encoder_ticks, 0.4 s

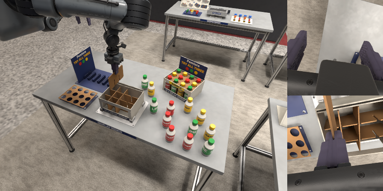R joints 81 55 -113 123 -66 -20 -41, 332 -256 226, 0 0 -100, 28 -96 0, 2. L joints 33 2 28 79 -37 -109 28, 576 392 285, 7 0 -100, 32 -95 2, 94. Torso joints 652. Base. Camera -197 -935 826, 55 48 -68, 66 -75 1
2974,2670,760,3445,1291,1818,1580,2,2419,2074,2363,2944,1631,806,2370,94,652,0,0,2048

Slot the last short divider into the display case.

2968,2871,746,3436,1337,1828,1360,0,2419,2075,2362,2944,1631,806,2371,94,652,0,0,2048
